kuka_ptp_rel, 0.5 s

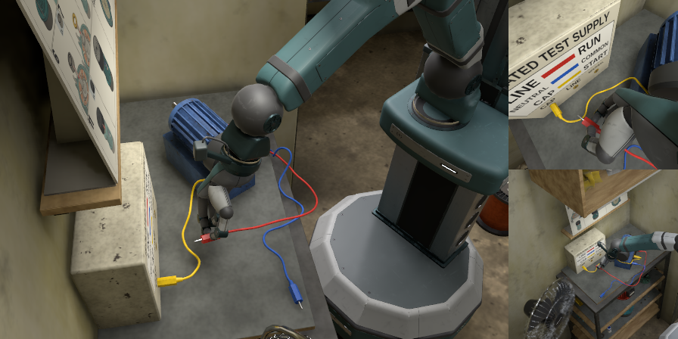R joints 4 26 91 41 108, 684 -20 78, 51 53 -67, -6 -76 -65, 1, tips 18 34 106, 19 57 108, 6 45 62. Torso joints 480. Base. Camera 948 383 781, -44 -50 -74, -75 66 0

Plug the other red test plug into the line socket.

PTP_REL {A1 1.12, A2 3.43, A3 -2.60, A4 4.74, A5 16.09}
GRIP(0.0)
